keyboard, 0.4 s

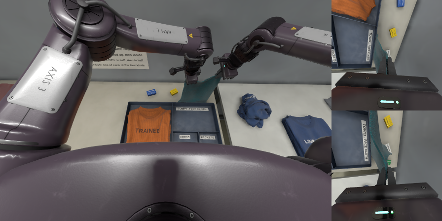R 292 470 457, -7 94 32, -11 -33 94, 5. L 122 479 431, 6 94 32, -13 -31 94, 3. Base. Head 0 63. Camera 783, 0 89 45, 100 0 0

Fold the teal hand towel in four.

R> d1 f5 s38 k1 e2 j1 x1 L> a1 f5 s30 k1 e2 j1 x3
